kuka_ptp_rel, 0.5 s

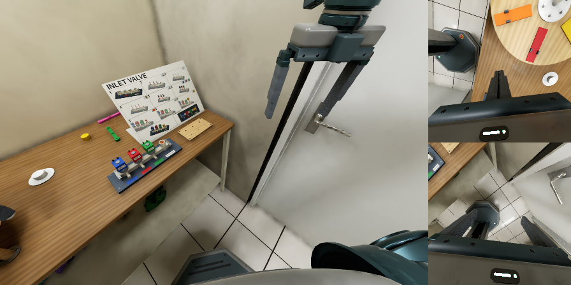R joints -13 137 40 125 -42 79 -121, 391 -267 316, 0 -1 -100, -12 -99 0, 128. L joints 64 91 -40 137 -72 106 20, 331 453 160, 0 0 -100, 46 89 0, 2. Torso joints 637. Base. Camera 132 -13 513, 69 -12 -72, -18 -98 0

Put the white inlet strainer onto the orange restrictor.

R: PTP_REL {A1 0.22, A2 -0.03, A3 0.05, A4 0.07, A5 0.11, A6 0.10, A7 0.05}
L: PTP_REL {A1 19.76, A2 -21.76, A3 -21.72, A4 -6.49, A5 -3.72, A6 1.32, A7 7.36}
L: GRIP(0.0)
